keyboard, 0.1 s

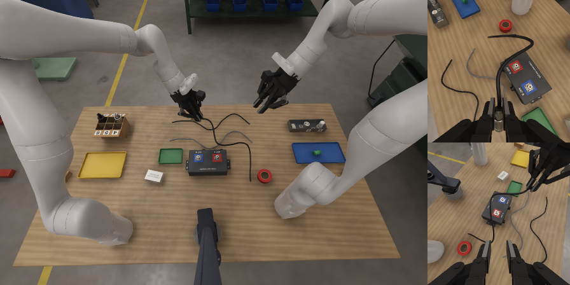R 168 508 474, -53 82 -23, -40 0 92, 24. L -65 598 501, 43 89 -18, -46 4 -89, 11. Camera 1632, 0 85 53, 100 0 0

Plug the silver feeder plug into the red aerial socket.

L> d8 s12 k2 q1 l5 x11
